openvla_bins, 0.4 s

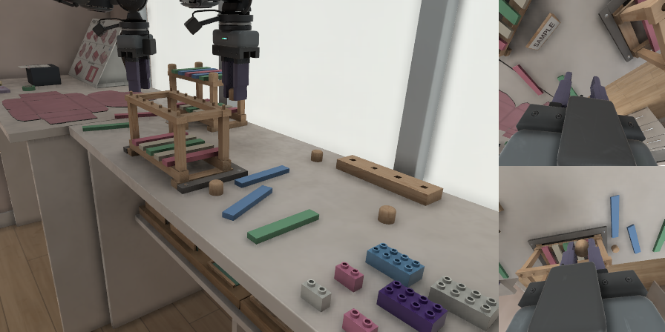R -29 -152 809, -2 93 37, 61 30 -73, 25. L -278 -204 992, -2 93 36, -24 35 -91, 38. Base. Camera 308, 2 -93 -36

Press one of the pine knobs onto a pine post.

63 99 161 128 128 128 1 103 129 199 129 82 111 103 128 128 128
